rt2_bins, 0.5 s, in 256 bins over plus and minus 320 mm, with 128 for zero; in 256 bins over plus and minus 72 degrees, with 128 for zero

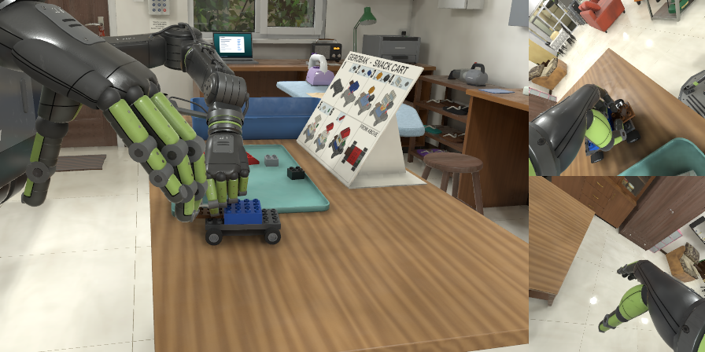R 402 -423 1046, 1 0 -100, 100 0 1, 96, tips 15 -12 123, 21 106 124, 4 106 125, -13 107 122, -28 104 102. L 415 48 838, 1 -1 -100, -9 100 -1, 8, tips 18 -31 107, 18 -62 108, 6 -45 63, -10 -43 56, -22 -42 51. Base. Camera 528 -783 1180, -4 95 -31, 100 4 2

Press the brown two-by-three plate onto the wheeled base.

0 128 128 128 128 128 128 0 128 128 128 128 128 128 128 128 128 128 128 128 128 128 128 128 128 129 128 128 128 255 128 129 128 128 126 129 128 128 128 128 128 128 128 128 128 128 128 128
